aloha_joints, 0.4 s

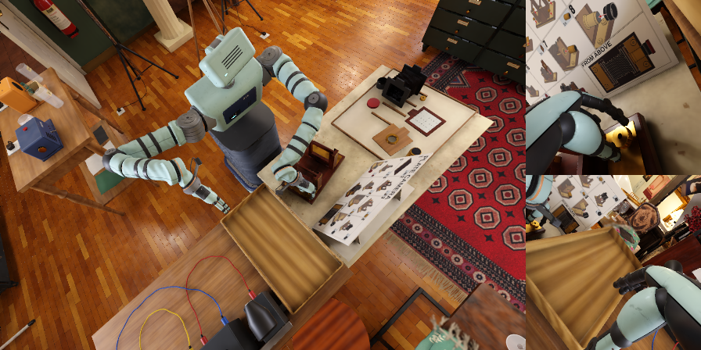R joints 111 120 -73 130 -103 74 -170, 458 -342 254, 0 0 -100, 99 17 0, 81, tips 13 -10 103, 18 89 104, 3 90 105. L joints 109 19 -89 75 95 -109 149, 608 -39 46, -1 0 -100, -85 -53 0, 5, tips -2 -28 105, 27 -54 106, 6 -38 58. Torso joints 109. Base. Camera 872 -261 1037, -43 12 -89, 63 75 -20
[1.898, 0.338, -1.545, 1.305, 1.652, -1.904, 2.601, 0.06, -0.002, -0.028, 0.105, 0.027, -0.054, 0.106, 0.006, -0.038, 0.058, 1.933, 2.088, -1.280, 2.277, -1.801, 1.292, -2.960, 1.00, 0.013, -0.010, 0.103, 0.018, 0.089, 0.104, 0.003, 0.090, 0.105, 0.109, 0.000, 0.000, 0.000]

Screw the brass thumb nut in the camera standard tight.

[1.898, 0.338, -1.545, 1.305, 1.652, -1.904, 2.601, 0.20, 0.014, -0.022, 0.104, 0.012, -0.060, 0.105, 0.006, -0.038, 0.057, 1.933, 2.088, -1.280, 2.277, -1.801, 1.292, -2.960, 1.00, 0.013, -0.010, 0.103, 0.018, 0.089, 0.104, 0.003, 0.090, 0.105, 0.109, 0.000, 0.000, 0.000]
